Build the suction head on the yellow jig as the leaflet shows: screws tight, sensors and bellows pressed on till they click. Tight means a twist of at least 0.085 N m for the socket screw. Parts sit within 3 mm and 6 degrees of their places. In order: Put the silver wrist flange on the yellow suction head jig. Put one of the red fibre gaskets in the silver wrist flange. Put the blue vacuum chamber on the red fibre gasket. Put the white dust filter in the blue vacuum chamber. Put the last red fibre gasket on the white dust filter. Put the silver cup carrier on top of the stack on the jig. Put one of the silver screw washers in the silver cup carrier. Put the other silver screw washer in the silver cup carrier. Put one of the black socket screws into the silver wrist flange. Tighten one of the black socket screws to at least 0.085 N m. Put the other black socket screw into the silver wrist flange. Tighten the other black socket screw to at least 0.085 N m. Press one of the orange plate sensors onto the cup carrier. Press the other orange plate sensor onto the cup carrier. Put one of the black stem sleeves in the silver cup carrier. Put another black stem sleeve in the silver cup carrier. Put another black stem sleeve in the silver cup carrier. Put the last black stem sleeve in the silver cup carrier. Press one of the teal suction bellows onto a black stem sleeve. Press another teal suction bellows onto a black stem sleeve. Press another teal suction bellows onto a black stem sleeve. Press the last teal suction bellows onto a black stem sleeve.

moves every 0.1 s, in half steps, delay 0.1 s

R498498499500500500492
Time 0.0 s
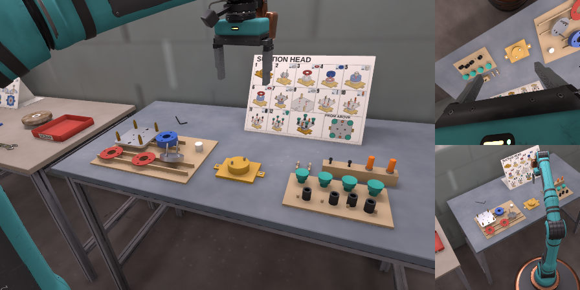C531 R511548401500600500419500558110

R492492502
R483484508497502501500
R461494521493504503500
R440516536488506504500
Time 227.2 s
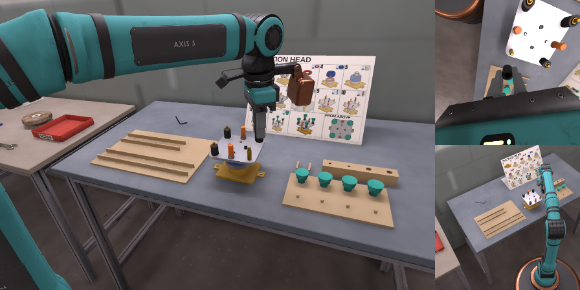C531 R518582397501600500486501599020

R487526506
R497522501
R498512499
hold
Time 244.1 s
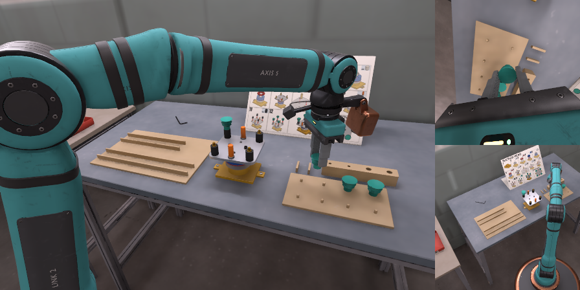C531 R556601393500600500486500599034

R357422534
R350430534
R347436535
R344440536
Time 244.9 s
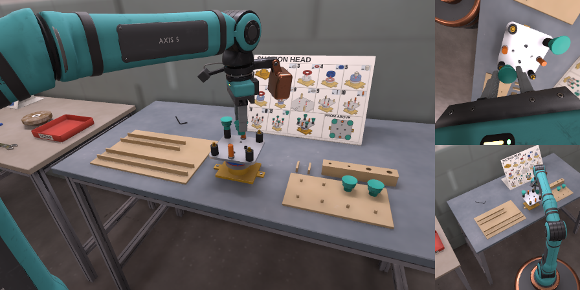C531 R506579406501600500486500599036

R402498522
R438524513
R467540508
R487544502
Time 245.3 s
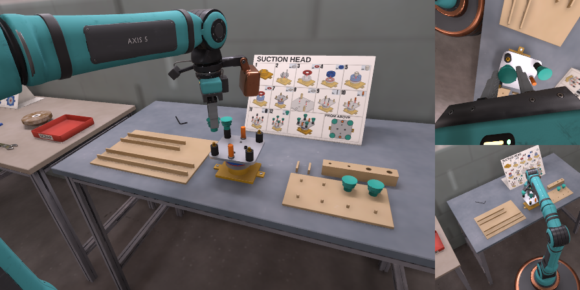C531 R490580409500600500486500599036

R496534500
R498522499
R498510499
R498504499
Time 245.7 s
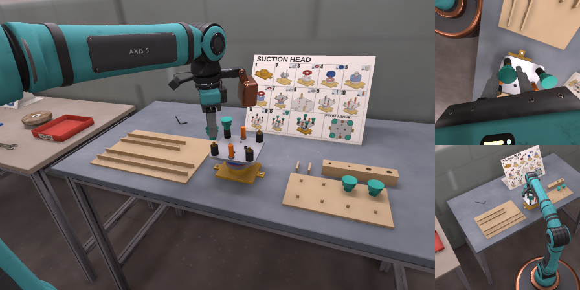C531 R490585410500600500486500599036

hold
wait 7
R501500498
hold
hold
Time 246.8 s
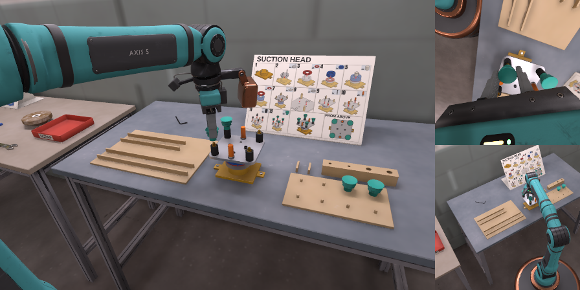C531 R490586410500600500486500599036

hold
hold
R499502497
R499506497
R499510497
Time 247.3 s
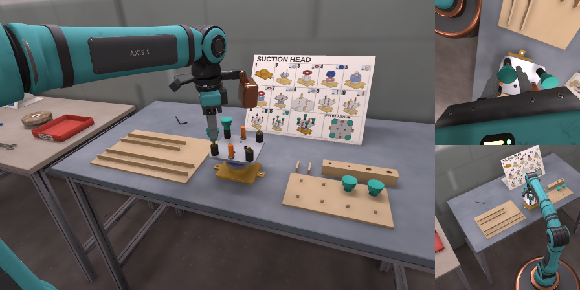C531 R490587409500600500486500599036

R498512499
R498512499
R498512499
R498512499
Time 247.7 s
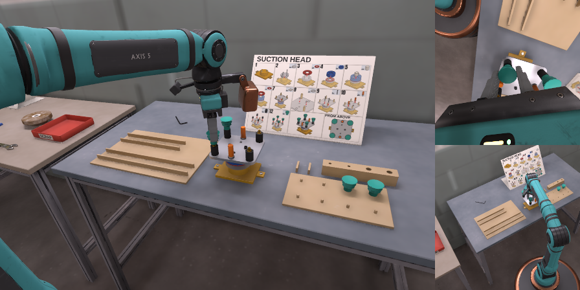C531 R490589409500600500486500599036

R498514499
R498514499
R501516498
hold
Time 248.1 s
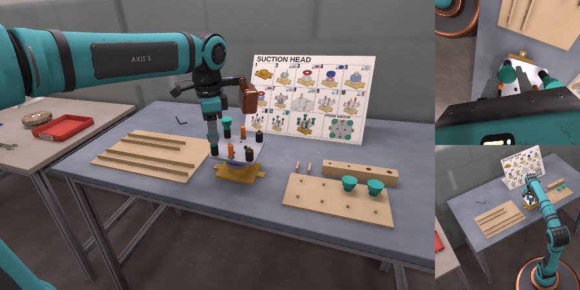C531 R490590409500600500486500599036

R501514498500500500500
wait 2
R499504497
R499496497
R498494496
hold
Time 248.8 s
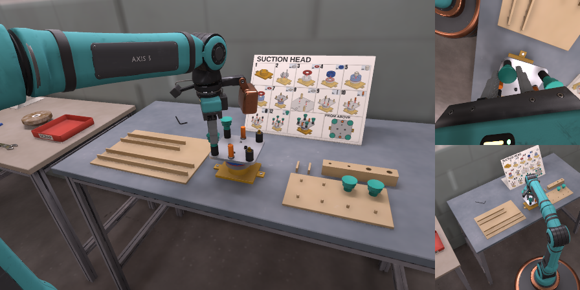C531 R490590410500600500486500599036

hold
hold
hold
R498494499500500500516
hold
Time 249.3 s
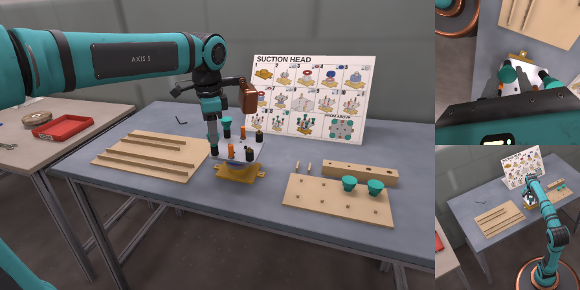C531 R490590409500600500486500599036

R498496499
hold
R499488497
R502468497
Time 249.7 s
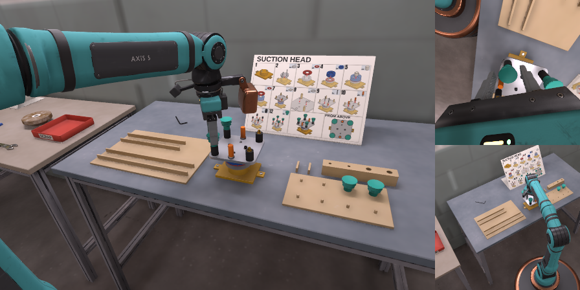C531 R490590409500600500486500599052

R515452495
R537448490
R568460481
R605476471
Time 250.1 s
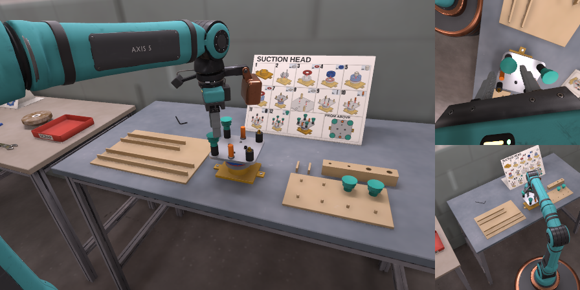C531 R493583408500600500486500599052

R632496461
R650514459
R657526456
R657534456
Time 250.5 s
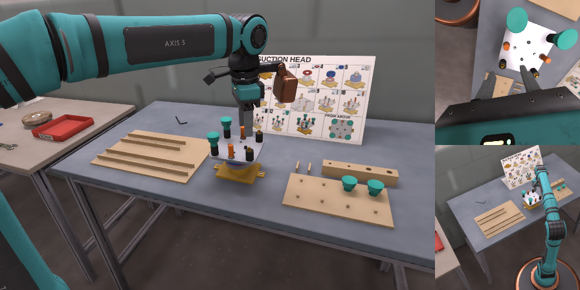C531 R515583402499600500486500599052

R657540456
R656544457
R656548457
R654548456
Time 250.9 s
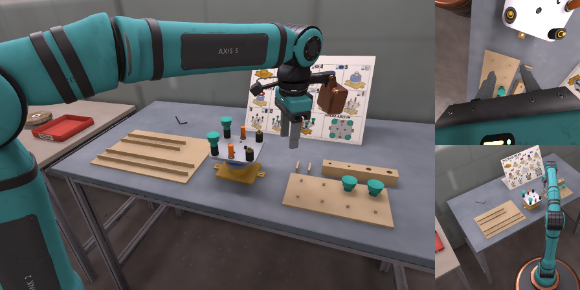C531 R542589395499600500486500599052

R651550457
R643552459
R623552465
R591550474
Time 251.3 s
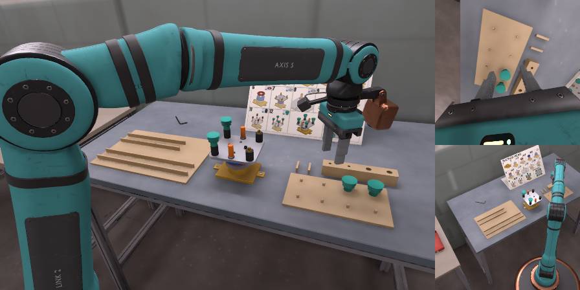C531 R568598388499600500486500599052

R556546485
R526542492
R507532497
R500520500
